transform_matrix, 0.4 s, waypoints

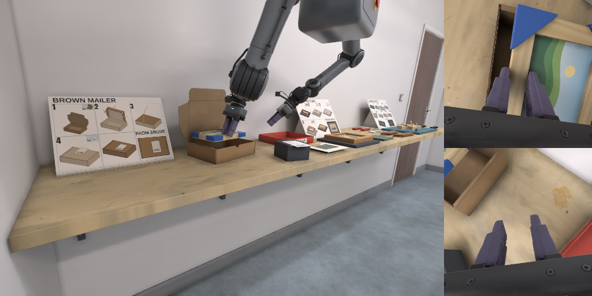R 340 -218 1040, 55 42 -72, 61 -79 0, 36. L 375 109 1017, 14 34 -93, 99 -8 12, 25. Base. Camera -239 866 1179, 63 -74 -23, -76 -65 2
right matrix: 0.567 0.611 0.552 0.340 0.441 -0.792 0.423 -0.218 0.696 0.004 -0.718 1.040; gripper: 0.036
left matrix: 0.037 0.990 0.136 0.375 0.937 -0.082 0.339 0.109 0.346 0.115 -0.931 1.017; gripper: 0.025
base: 0.000 0.000 0.000

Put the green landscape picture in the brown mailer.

right matrix: 0.567 0.612 0.552 0.340 0.441 -0.791 0.424 -0.218 0.696 0.003 -0.718 1.040
left matrix: 0.036 0.989 0.143 0.378 0.939 -0.083 0.334 0.093 0.342 0.123 -0.932 1.017; gripper: 0.000
